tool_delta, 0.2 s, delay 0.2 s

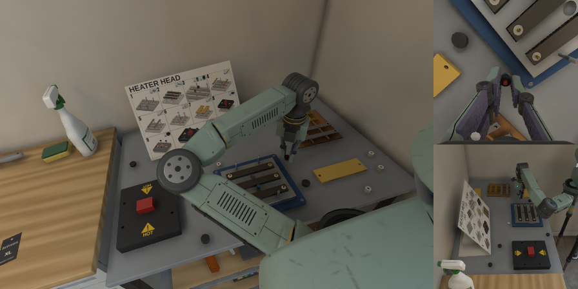R 180 537 482, 0 100 1, -90 0 43, 14. Base. Camera 1459, -8 69 72, 99 11 0

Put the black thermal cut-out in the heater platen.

R570565487500501500495 B500500500
